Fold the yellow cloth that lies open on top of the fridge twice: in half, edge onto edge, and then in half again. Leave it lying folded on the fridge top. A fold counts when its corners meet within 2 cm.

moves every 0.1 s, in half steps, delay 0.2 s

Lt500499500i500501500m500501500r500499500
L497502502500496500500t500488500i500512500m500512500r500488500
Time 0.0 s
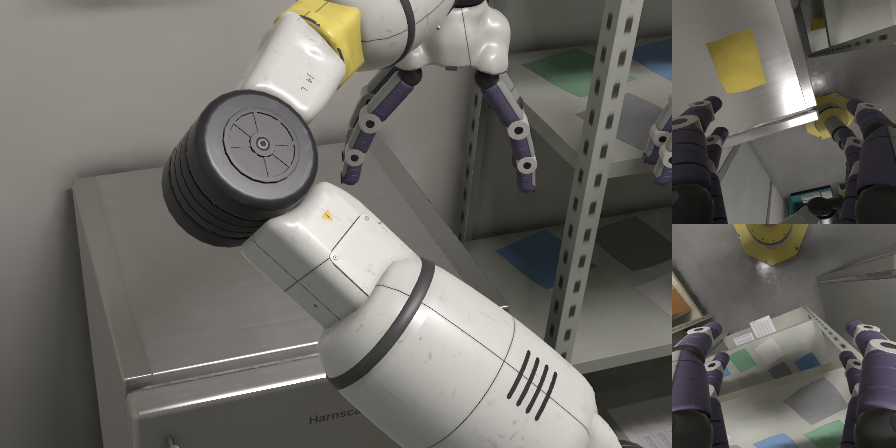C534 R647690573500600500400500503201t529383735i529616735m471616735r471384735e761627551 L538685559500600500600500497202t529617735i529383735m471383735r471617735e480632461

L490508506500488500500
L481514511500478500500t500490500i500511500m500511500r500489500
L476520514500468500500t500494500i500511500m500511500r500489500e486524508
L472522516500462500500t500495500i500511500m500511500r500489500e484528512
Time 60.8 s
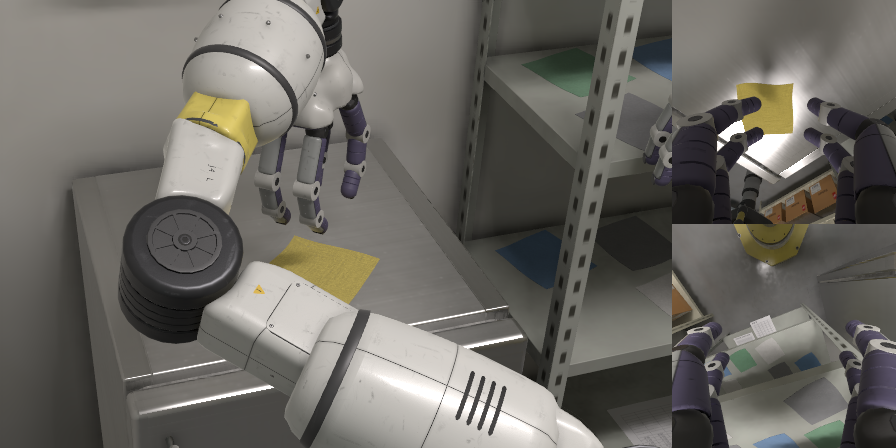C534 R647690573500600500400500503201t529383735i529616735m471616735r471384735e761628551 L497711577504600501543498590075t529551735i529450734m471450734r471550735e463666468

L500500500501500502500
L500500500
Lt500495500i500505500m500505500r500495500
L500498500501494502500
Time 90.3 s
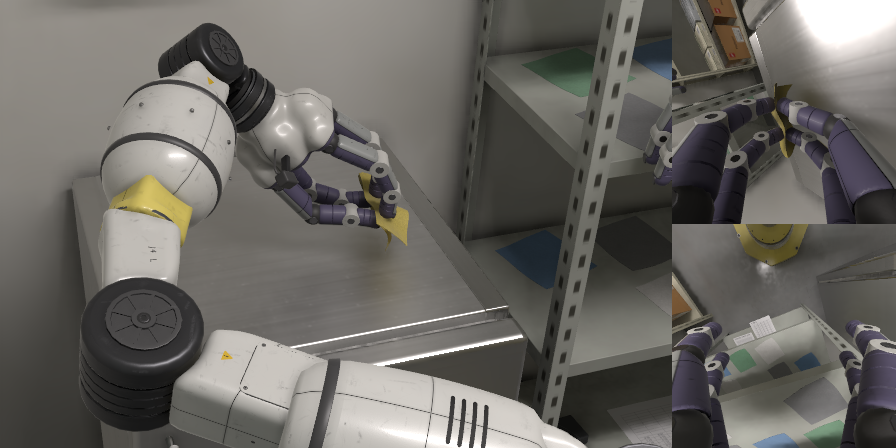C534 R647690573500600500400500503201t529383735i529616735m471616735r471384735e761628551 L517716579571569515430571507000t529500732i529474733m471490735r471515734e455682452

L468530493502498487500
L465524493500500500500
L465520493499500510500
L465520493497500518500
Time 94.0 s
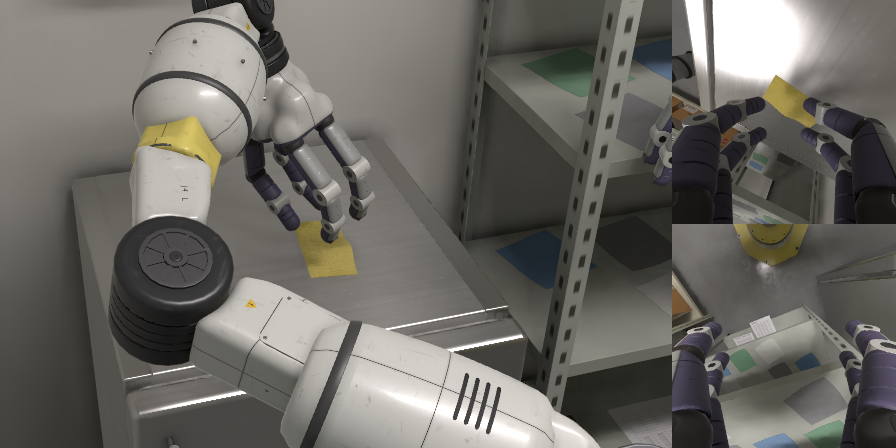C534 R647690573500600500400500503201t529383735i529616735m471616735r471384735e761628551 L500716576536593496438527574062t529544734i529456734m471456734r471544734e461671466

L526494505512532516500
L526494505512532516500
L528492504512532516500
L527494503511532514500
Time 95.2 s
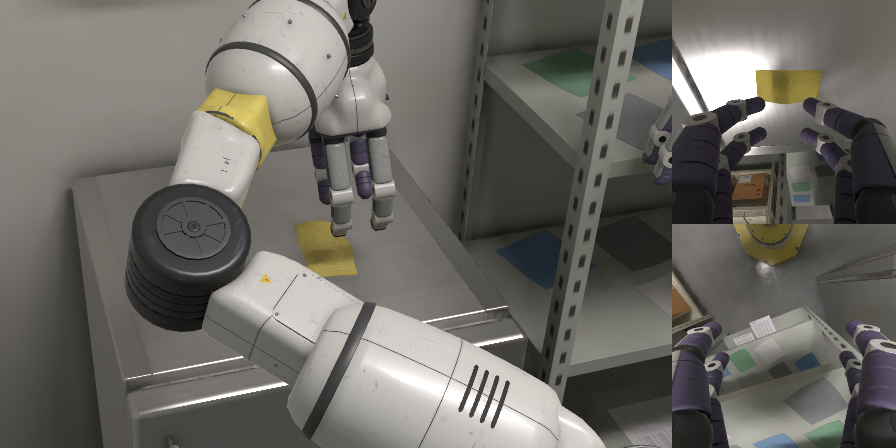C534 R647690573500600500400500503201t529383735i529616735m471616735r471384735e761628551 L511714578510600501480501598062t529544734i529456734m471456734r471544734e465665471

L495546503500498500500
L493564504
L493566504502498499500
L493556504
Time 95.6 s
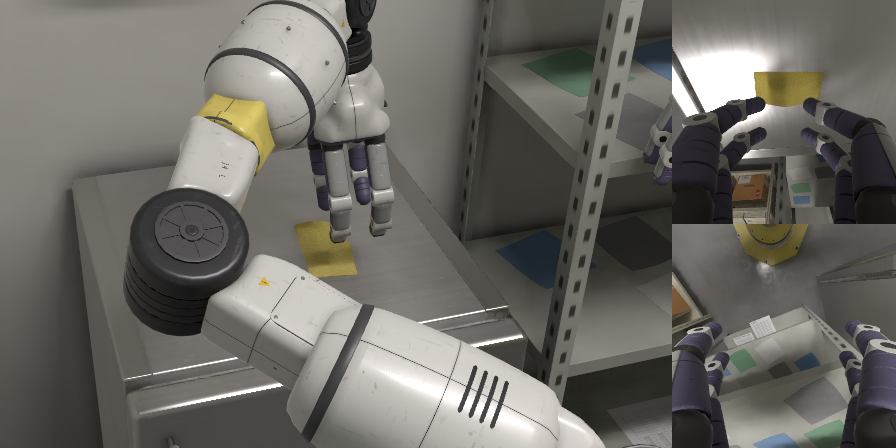C534 R647690572500600500400500503201t529383735i529616735m471616735r471384735e761628551 L510717578510600501479501598062t529544734i529456734m471456734r471544734e464666470

L495542503
L498530501
L498526501t500501501
L497518502
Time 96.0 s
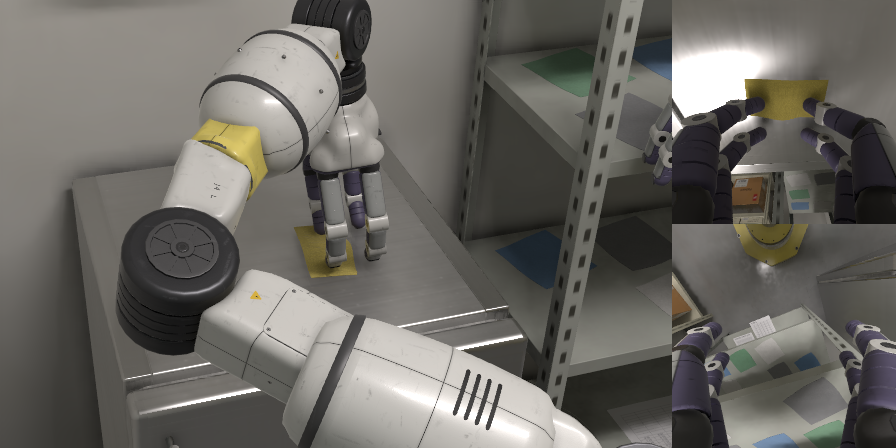C534 R647690572500600500400500503201t529383735i529616735m471616735r471384735e761628551 L509729579509600502478500598062t529543734i529456734m471456734r471544734e462671469

L496516500
L496514500i500501502
L497514499t501503501
hold
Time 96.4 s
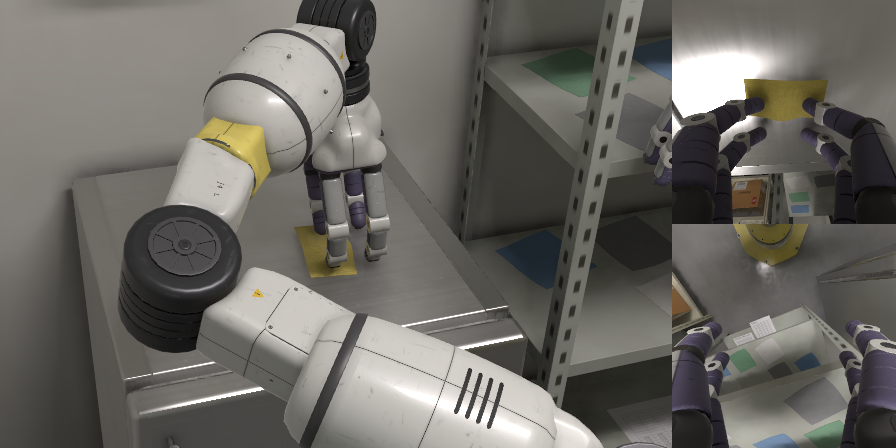C534 R647690572500600500400500503201t529383735i529616735m471616735r471384735e761628551 L509729579508600502478500598062t529542734i529455734m471456734r471544734e462671470

L496514500
hold
hold
hold
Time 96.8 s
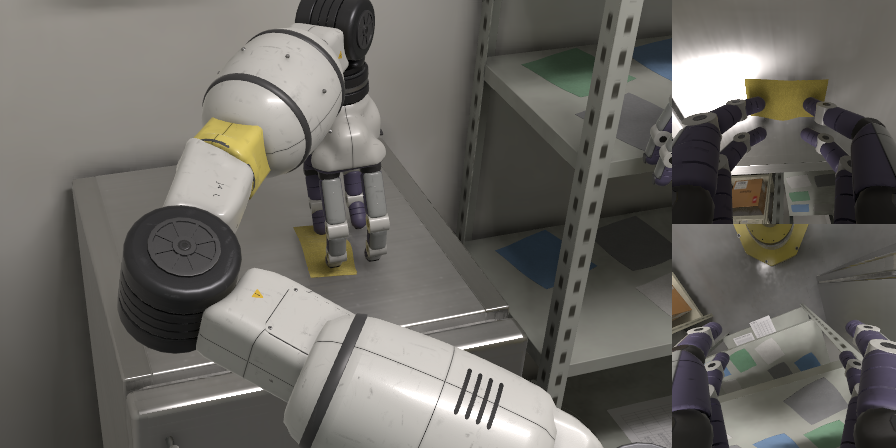C534 R647690572500600500400500503201t529383735i529616735m471616735r471384735e761628551 L509729579508600501478501598062t530543734i529456734m471456734r471544734e462671470

L497514499t500496500i500505500m500505500r500495500
hold
L497512499t500495500m500505500
Lt500496500i500504500m500505500r500496500
L498512501t500496500i500504500m500505500r500496500
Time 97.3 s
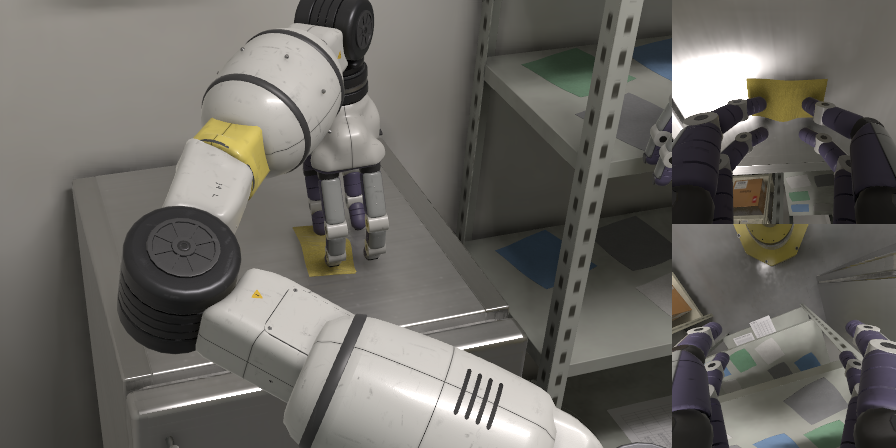C534 R647690572500600500400500503201t529383735i529616735m471616735r471384735e761628551 L509729579508600501478500598056t530541734i529459734m471460734r471540734e462671470

Lt500496500m500505500r500496500
Lt500496500i500504500m500505500r500496500
Lt500496500m500505500r500496500
Lt500496500m500505500r500496500
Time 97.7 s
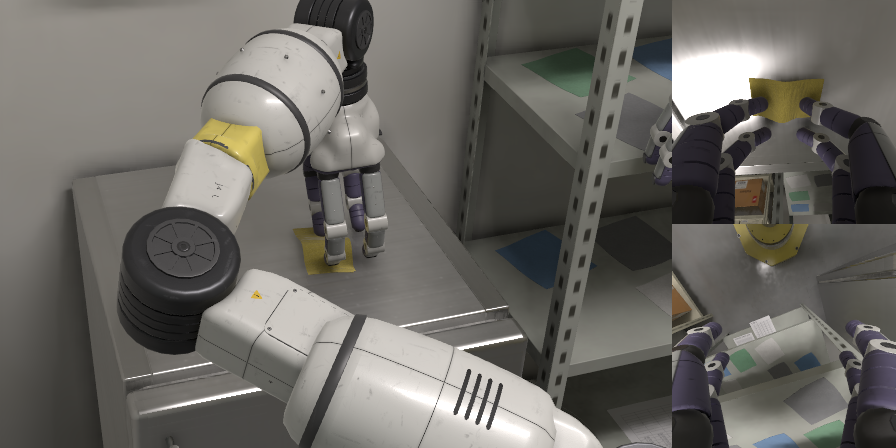C534 R647690572500600500400500503201t529383735i529616735m471616735r471384735e761628551 L509729579509600502478500598050t530537734i529461734m471465734r471536734e462671470

Lt500496500i500498500m500505500r500496500
L499514498t500501500m500505500r500496500
Li500498501m500505500r500496500
L499512498i500498501m500505500r500496500
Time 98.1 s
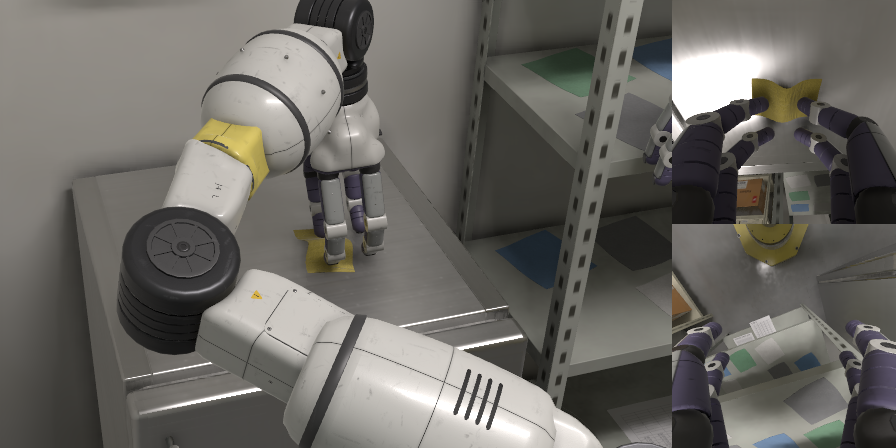C534 R647690572500600500400500503201t529383735i529616735m471616735r471384735e761628551 L509729579508600502478500598046t530533734i529462734m471471734r471531734e462671470

L498512501498498497500t500502501m500505500r500496500
Lm500505500r500496500
Lm500505500r500496500
L499512498m500505500r500496500
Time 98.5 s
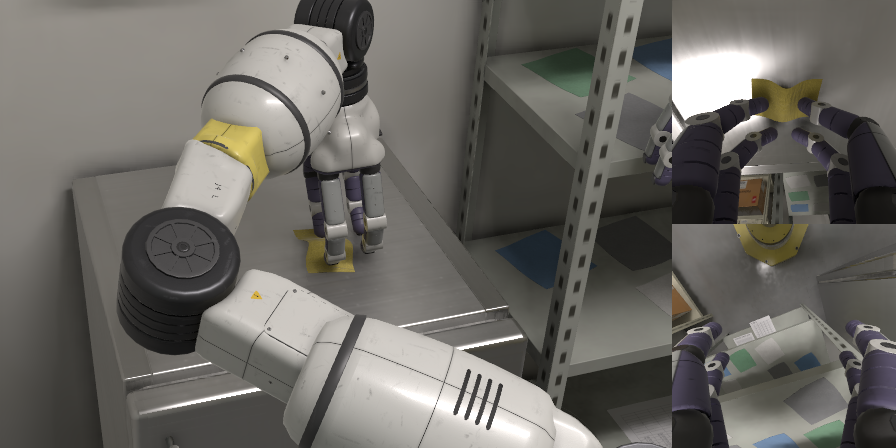C534 R647690572500600500400500503201t529383735i529616735m471616735r471384735e761628551 L509729579508600502478500597047t530534733i529462733m471477734r471526734e462671470

Lm500505500r500496500
Lm500505500r500496500
Lm500505500r500496500
Lm500505500r500496500
